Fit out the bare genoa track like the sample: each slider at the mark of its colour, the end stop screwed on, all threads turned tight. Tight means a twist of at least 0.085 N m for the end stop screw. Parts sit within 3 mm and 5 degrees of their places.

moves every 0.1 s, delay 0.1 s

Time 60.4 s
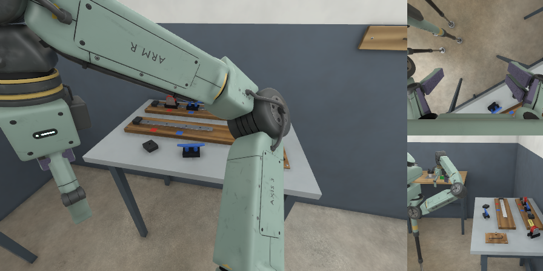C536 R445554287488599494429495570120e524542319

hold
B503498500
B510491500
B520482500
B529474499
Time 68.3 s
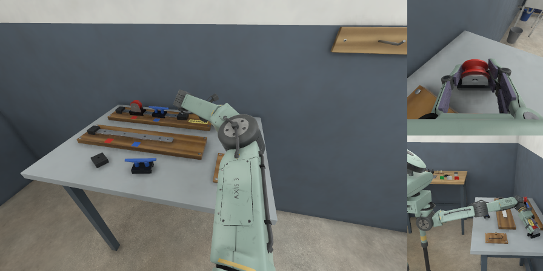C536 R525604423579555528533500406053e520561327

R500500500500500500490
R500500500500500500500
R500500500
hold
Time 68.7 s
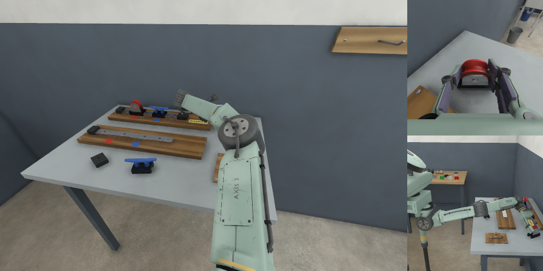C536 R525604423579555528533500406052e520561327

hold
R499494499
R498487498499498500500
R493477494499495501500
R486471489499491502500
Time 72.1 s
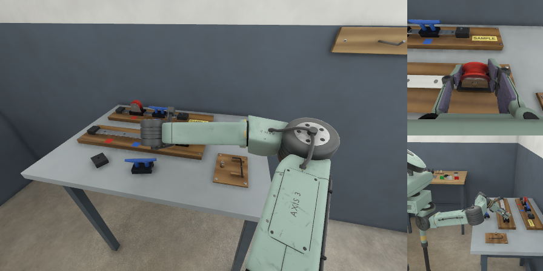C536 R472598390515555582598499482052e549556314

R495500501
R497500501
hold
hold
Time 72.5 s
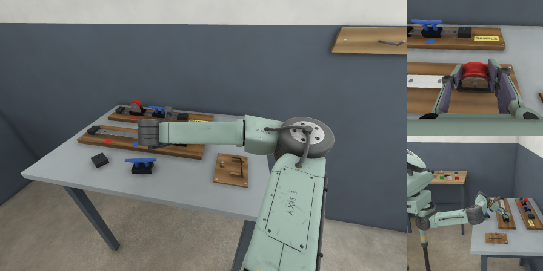C536 R470598390515555582598500482052e548556315

R496500501
R492500502
R484500503
R476500505
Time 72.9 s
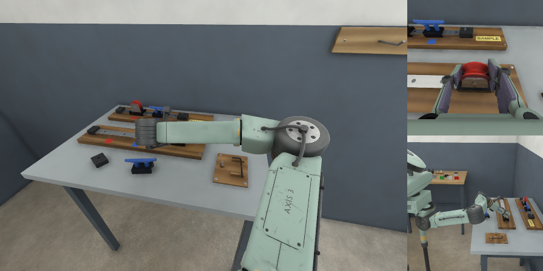C536 R468598391515555582598499482052e546556316

R466500507
R459500508
R455500509
R453500509
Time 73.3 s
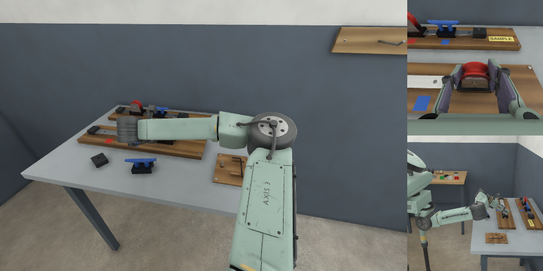C536 R453598394515555582598499482052e534557322

R453500509
R452500509
R452501509
R453501509
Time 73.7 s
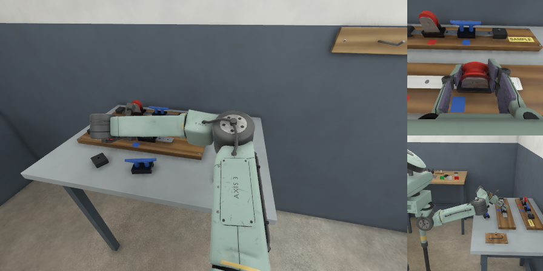C536 R431598398516555582598499482052e509560328

R453501509
R453501509
R453501509
R455501508
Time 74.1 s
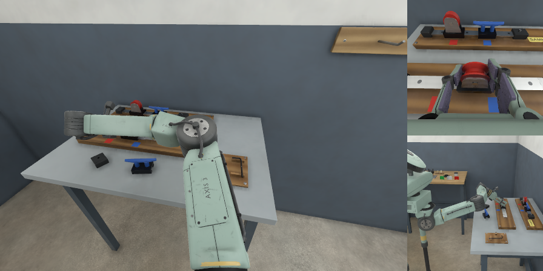C536 R411598402516555582598499482052e489563328

R458501508
R466501507
R476501505
R486501503
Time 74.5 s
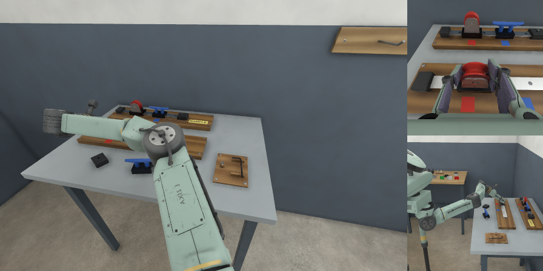C536 R396598405516554582598499482052e472566324

R494501501
hold
hold
R500501501499500500517
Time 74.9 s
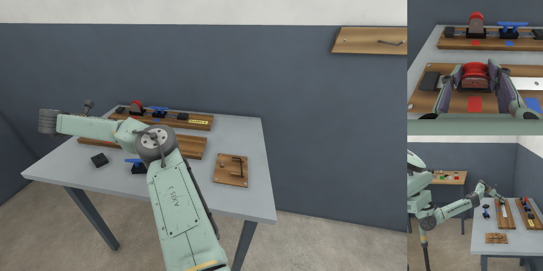C536 R395598405515554583598499482052e470566324

hold
hold
R501499500
hold
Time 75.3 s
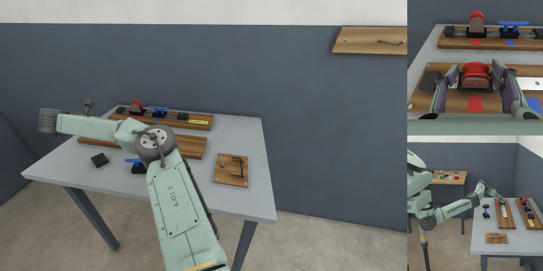C536 R395598405515555582598499482069e470566323

hold
R500499499
R499494495
R499488489
R500480479
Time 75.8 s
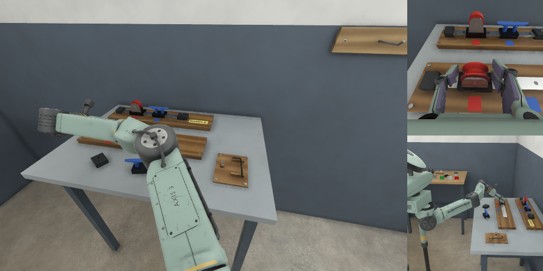C536 R395597404515555582598499482069e470565323

R503476471500499500540
R513480466499497500540
R526490466498496500540e541482507
R537498466498496501540
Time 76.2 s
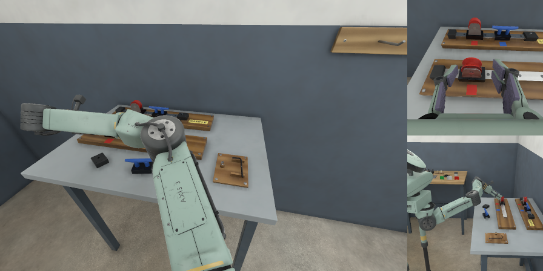C536 R398588391513555582599499485077e482557325

R542503466498496501539
R545505466497495500500
R544506466497495500500
R544506466497495500500
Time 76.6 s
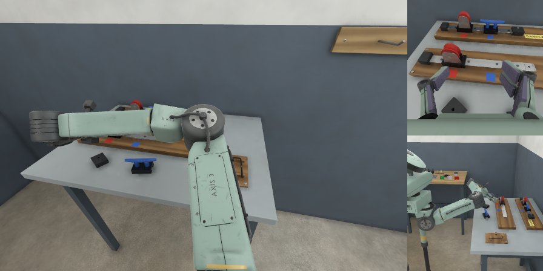C536 R416589377506557582600500493111e505554327

R544506465497495500500
R542505467497495500500
R539505469497496500500
R530504477498497500500
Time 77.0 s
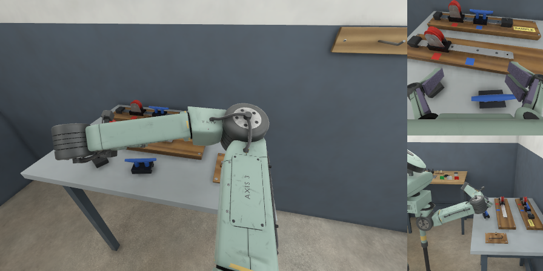C536 R433591363499560580600501501120e526553324

R520504485498498499500
R509502493
R503501498
hold
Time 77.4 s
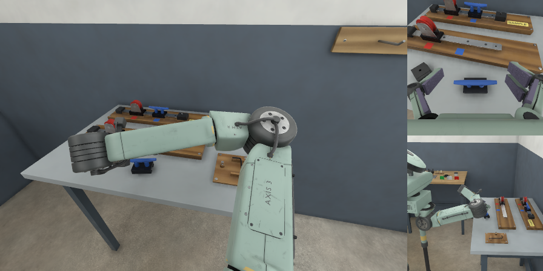C536 R440592357497561579600500503120e532554322

R500500501500500500500
R500501501
R500506501
R500512501
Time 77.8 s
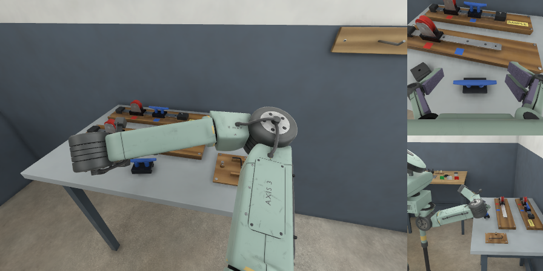C536 R441592357497561579600500503120e532554322

R500520501
R500526502
R500526501
R500522500
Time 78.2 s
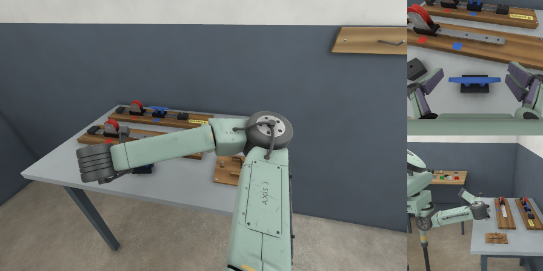C536 R441602358497561579600500503120e531558324

R500514500
R499507500
hold
R500501500
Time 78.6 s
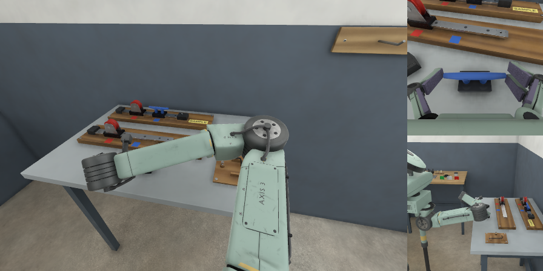C536 R440606358497561579600500503120e531560324

R500500500500500500460
R500500500500500500460
R500500500500500500460
R500500500500500500460
R500500500500500500460
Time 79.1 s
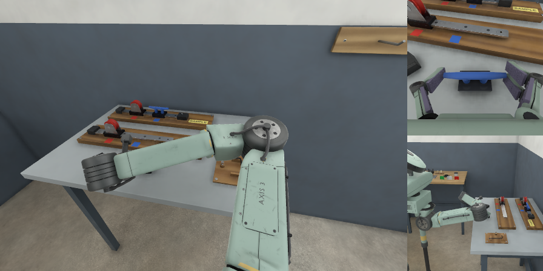C536 R440607358497561579600500503110e531560324

R500500500500500500490
R500500500500500500490
R500500500500500500490
hold
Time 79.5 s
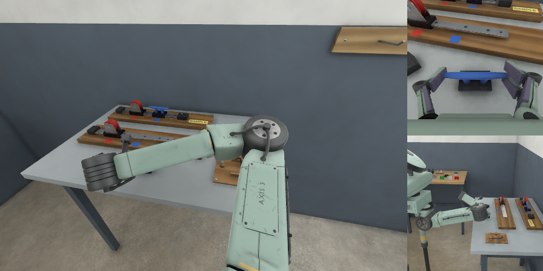C536 R440606358497561579600500503109e531560324

hold
R501494501
R504488503
R511483510500502500500
R519481518500504500500
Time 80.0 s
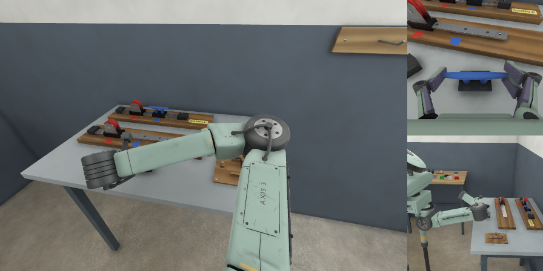C536 R442603359497561579600500503109e533558323

R528483526500506500500
R535487531500507500500
R539490534500507500500
R538491534501507500500
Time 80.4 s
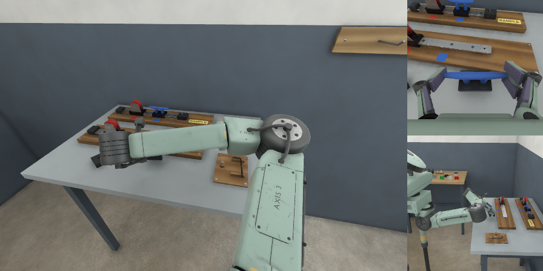C536 R454597370504562579600500494109e543558318

R538492534501507500500
R538494535500507500500
R532501531500506500500
R523507524501505500500
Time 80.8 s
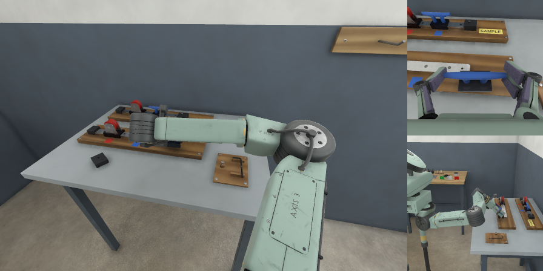C536 R470594385512562578599500484109e551559314

R511513515501503500500
R503516508500502500500
R498512502
R498507500
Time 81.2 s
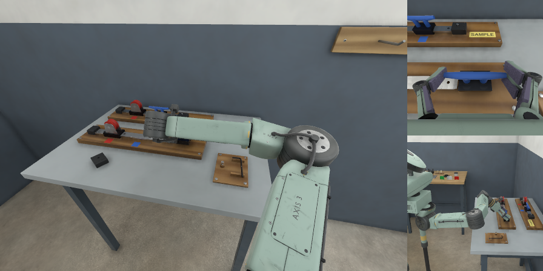C536 R475600391515561577598501480109e551562315

R499503499
hold
hold
R499500500
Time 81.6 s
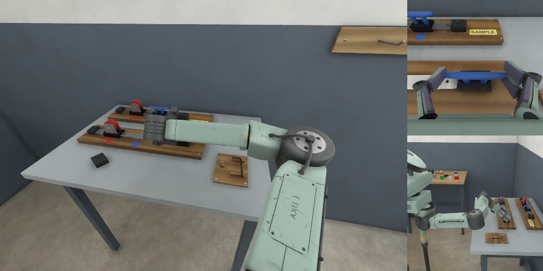C536 R474601391515561578598500480109e551562315

R496499500
R494499501499500501500
R494499501
R495499501
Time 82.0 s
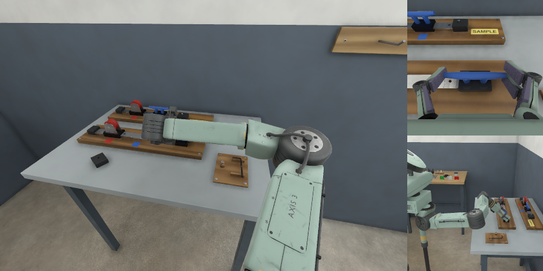C536 R472601391515562577598501480109e549562316

R495499501
R495500501
R494500501
R495500501
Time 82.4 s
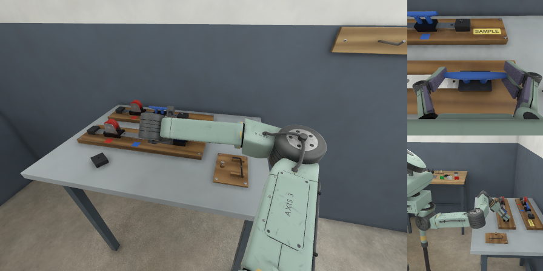C536 R470601391515562577598501480109e547562318

hold
hold
hold
R497499500
R493499501
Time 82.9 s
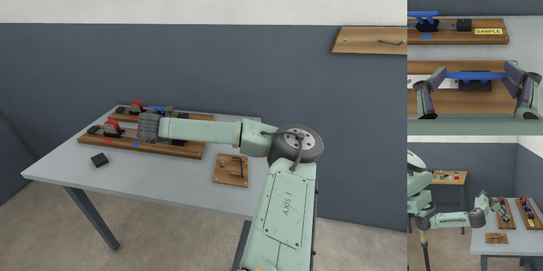C536 R469601392515562577598501480109e546562318

R485500503
R478500505
R470500506e472496512
R463500507
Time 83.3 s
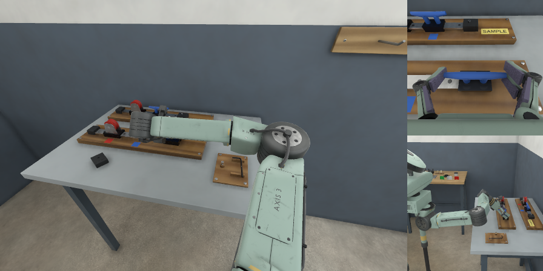C536 R460601394515562577598501480109e538562322

R458500508
R456500508
R455500508
R457500508
